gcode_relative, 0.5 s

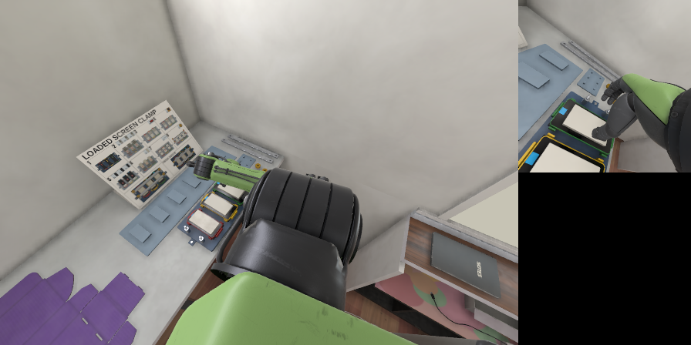R 374 -472 110, 0 0 -100, -15 -99 0, 61, tips 15 8 125, 24 84 125, 6 84 125, -10 40 66. Base. Head -68 53. Camera 77 -69 782, 23 -56 -79, -93 -37 0

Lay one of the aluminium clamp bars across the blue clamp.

G91 G1 X33.5 Y-94.8 Z3.1 A-1.7 B3.3 C-1.1 S35.1
M100 (thumb) 0.1 6.9 -0.9
M100 (index) 0.3 -10.4 0.1
M100 (middle) 0.0 -9.5 0.1
